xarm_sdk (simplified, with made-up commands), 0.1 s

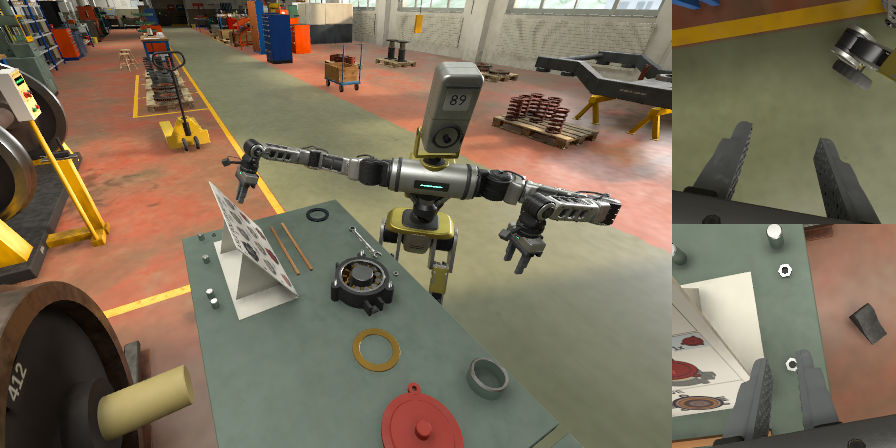R 185 -718 145, 28 -30 -91, -71 -70 1, 20. L 300 271 121, 0 1 -100, -94 -33 0, 50. Base. Camera 1127 -95 774, -79 -19 -58, -24 97 0
right.set_servo_cartesian([185.3, -718.2, 145.5, 179.5, -24.3, -45.4])
right.set_gripper_position(154)
left.set_servo_cartesian([299.6, 271.4, 120.9, -179.8, 0.4, -70.6])
left.set_gripper_position(386)
base.move(0.0, 0.0, 0.0)

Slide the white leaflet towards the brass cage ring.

right.set_servo_cartesian([199.5, -743.1, 145.9, 180.2, -24.7, -47.1])
left.set_servo_cartesian([299.8, 271.3, 120.8, -179.9, 0.4, -70.6])
